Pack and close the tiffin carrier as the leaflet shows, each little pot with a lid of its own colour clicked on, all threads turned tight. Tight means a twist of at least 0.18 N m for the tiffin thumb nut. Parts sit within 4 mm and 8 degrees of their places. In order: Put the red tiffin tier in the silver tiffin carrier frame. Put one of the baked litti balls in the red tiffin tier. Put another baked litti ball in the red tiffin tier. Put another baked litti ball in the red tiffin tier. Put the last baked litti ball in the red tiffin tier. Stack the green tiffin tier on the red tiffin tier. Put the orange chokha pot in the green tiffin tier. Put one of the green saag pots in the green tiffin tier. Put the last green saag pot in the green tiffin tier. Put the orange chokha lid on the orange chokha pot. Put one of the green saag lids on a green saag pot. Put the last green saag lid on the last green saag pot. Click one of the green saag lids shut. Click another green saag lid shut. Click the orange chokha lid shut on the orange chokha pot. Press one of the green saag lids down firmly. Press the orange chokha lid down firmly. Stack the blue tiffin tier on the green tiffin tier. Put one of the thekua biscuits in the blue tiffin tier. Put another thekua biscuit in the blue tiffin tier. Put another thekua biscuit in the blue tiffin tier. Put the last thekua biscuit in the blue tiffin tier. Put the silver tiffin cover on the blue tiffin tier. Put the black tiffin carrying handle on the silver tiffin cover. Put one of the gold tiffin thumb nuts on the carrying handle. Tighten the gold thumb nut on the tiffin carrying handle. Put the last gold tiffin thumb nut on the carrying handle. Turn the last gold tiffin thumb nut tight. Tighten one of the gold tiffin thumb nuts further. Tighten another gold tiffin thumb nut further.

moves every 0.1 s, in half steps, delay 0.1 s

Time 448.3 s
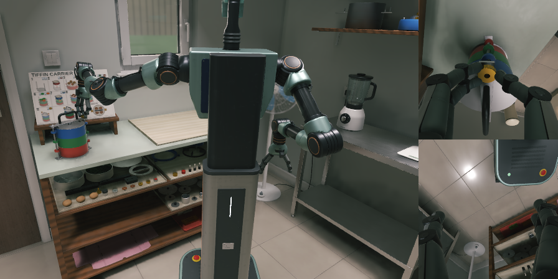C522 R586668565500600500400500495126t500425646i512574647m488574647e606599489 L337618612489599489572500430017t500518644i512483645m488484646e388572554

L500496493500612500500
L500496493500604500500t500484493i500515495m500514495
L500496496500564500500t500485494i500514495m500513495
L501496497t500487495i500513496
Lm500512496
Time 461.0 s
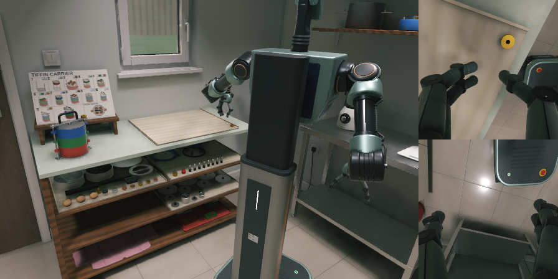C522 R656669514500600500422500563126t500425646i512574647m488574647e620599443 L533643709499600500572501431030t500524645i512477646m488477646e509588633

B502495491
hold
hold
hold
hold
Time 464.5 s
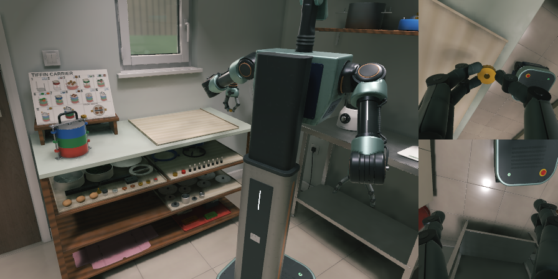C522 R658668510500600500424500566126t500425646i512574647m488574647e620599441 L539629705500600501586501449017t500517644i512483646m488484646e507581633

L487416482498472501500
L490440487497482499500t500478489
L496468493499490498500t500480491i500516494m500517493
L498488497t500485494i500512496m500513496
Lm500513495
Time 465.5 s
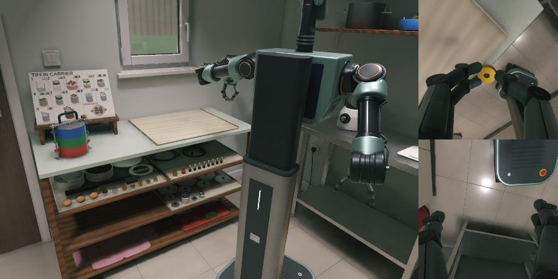C522 R657669511500600500424500565126t500425646i512574647m488574647e620599441 L534613702499600500594501467017t500517644i512483646m488484646e496565634

B477521529
B470526537
B465531545
B461535550
B456539557
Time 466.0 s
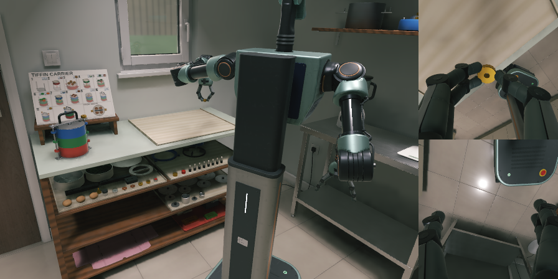C522 R638668517500600500416500554126t500425646i512574647m488574647e612599443 L490613691500600500598500480017t500517644i512483646m488484646e466564620

B453541560
B449543565
B448544565
B448544566
B446546568
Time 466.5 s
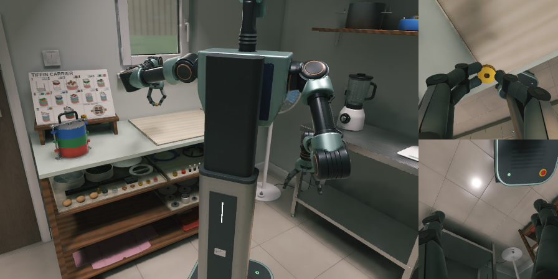C522 R603668524500600500406500533126t500425646i512574647m488574647e595599445 L418613657500600500600500504017t500517644i512483646m488484646e413565584

B448544566
B451541562
B453540560
B458537554
B461534550
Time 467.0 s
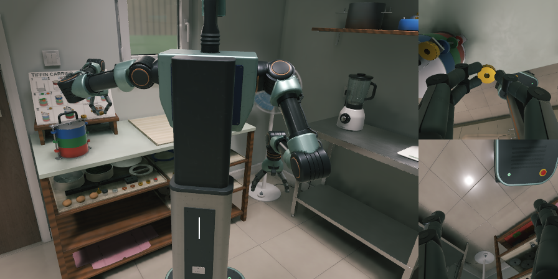C522 R564668521500600500400500507126t500425646i512574647m488574647e576599443 L352613602500600500596500529017t500517644i512483646m488484646e361565524

B467529542
B473524535
B480518527
B487513519
B493507510
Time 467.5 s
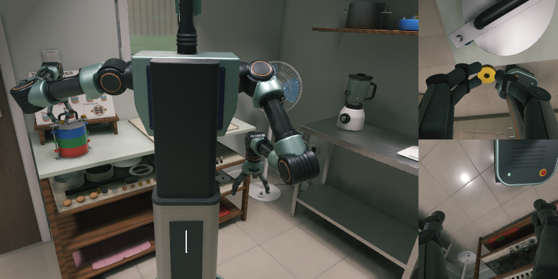C522 R547668516500600500400500496126t500425646i512574647m488574647e568599440 L326613571500600500592500540017t500517644i512483646m488484646e346565497

hold
hold
hold
hold
hold
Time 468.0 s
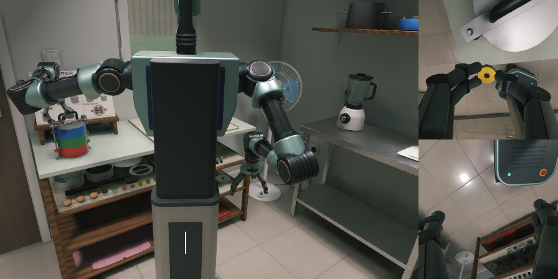C522 R546669516500600500400500495126t500425646i512574647m488574647e567599440 L325613570500600500591500541017t500517644i512483646m488484646e344565493

L478498513
L457498533
L451500543t500484493i500513495m500514495
L453500542t500481491i500515494m500516494
L470508528t500479490i500517493m500518493
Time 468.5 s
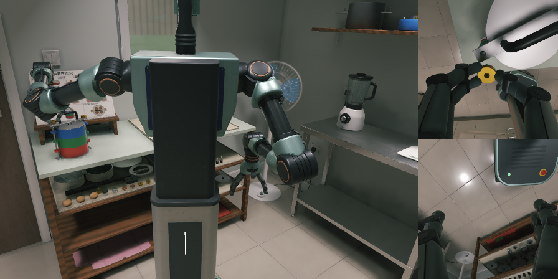C522 R546668516500600500400500495126t500425646i512574647m488574647e567599440 L316613576501600500591499541017t500517644i512483646m488484646e349574505

L489514509499500503500t500478489i500518493m500519492
L499510498t500480491i500516494m500517493
Lt500485494i500512496m500513495
hold
hold
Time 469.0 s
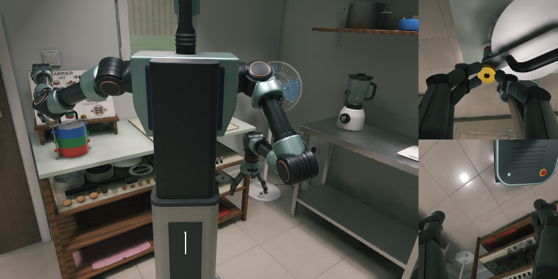C522 R546668516500600500400500495126t500425646i512574647m488574647e567599440 L313616579500600500591500541017t500517644i512483646m488484646e353576513

hold
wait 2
L502496499
L502502499
L502508499
L502506499
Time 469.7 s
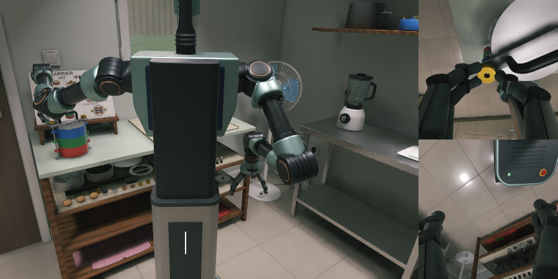C522 R546668516500600500400500495126t500425646i512574647m488574647e567599440 L313617579500600500591500541017t500517645i512483646m488484646e353576513

hold
Lt500482492i500513495m500514495
Lt500484493i500511495m500512495
L502500499500508500500t500481491i500514494m500515494
L502498499500546500500t500478489i500516493m500517493
L502498499502588499500t500476488i500518493m500519492
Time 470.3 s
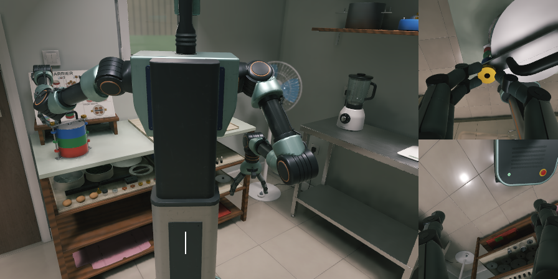C522 R546668516500600500400500495126t500425646i512574647m488574647e567599440 L313618579500600500592501539017t500518645i512484645m488484646e353576513

L501498497502608499500i500517493m500518492
L501496497500608500500i500518493m500519492
L499498498500612500500t500473485i500520491m500521490
L499498498500612500500t500470483i500523490m500524489
L499496498500612500500t500469482i500524489m500525489
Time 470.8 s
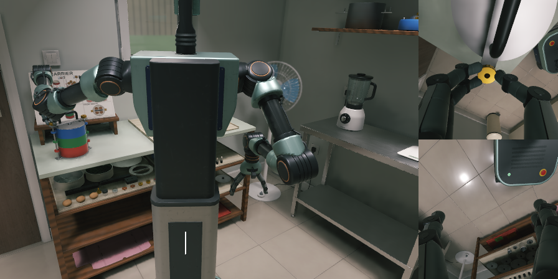C522 R546668516500600500400500495126t500425646i512574647m488574647e567599440 L313618579500600500580500440016t500517644i512484645m488485645e353576512

L499498498500602500500
L499498498500564500500
L502496499500522500500
hold
Lt500471483i500522490m500523489
